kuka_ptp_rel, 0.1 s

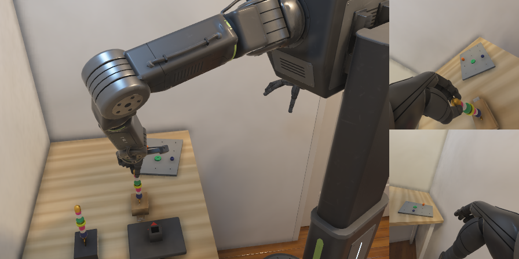R joints -46 14 4 131 61 -37 -32, 280 -142 206, 19 47 -86, 91 25 34, 81, tips 13 -10 103, 18 89 104, 3 90 105, -11 90 102, -24 88 86. L joints 57 84 -117 108 154 13 -79, 337 380 140, 0 0 -100, -94 34 0, 7, tips 12 -30 103, 20 -49 104, 5 -49 104, -8 -34 52, -17 -33 47. Torso joints 903. Base. Camera -451 785 882, 65 -51 -57, -62 -78 -1

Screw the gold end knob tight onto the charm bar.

L: PTP_REL {A1 -8.60, A2 -0.09, A3 10.32, A4 -2.12, A5 0.92, A6 -6.49, A7 -6.61}
L: GRIP(0.0)
L: SET_ring({ring_x -0.5, ring_y 0.1, ring_z -1.2})
L: SET_little({little_x -0.1, little_y 0.0, little_z -1.3})
